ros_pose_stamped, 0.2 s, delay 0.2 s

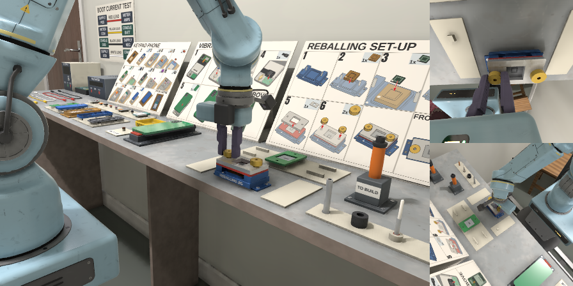R 410 -140 53, 1 0 -100, 16 -99 0, 20. Camera -29 -548 237, 66 70 -27, 73 -69 2
pose: {position: {x: 0.4105, y: -0.1401, z: 0.0526}, orientation: {x: 0.997, y: 0.081, z: 0.004, w: 0.001}}
gripper: {position: 0.0201}

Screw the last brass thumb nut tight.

pose: {position: {x: 0.4080, y: -0.1390, z: 0.0536}, orientation: {x: 0.996, y: -0.091, z: 0.006, w: -0.003}}
gripper: {position: 0.0000}
